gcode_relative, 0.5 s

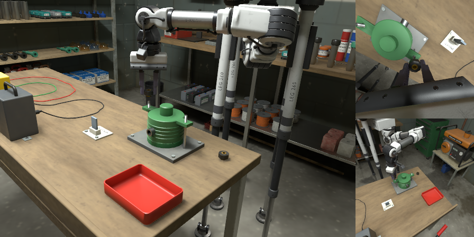R 607 -293 160, -1 0 -100, 43 -90 0, 29. Base. Camera 1417 101 455, -86 -31 -40, -36 93 5

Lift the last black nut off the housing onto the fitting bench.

G91 G1 X-51.7 Y-43.4 Z-23.1 A-0.3 B-0.1 C-38.9 S19.0
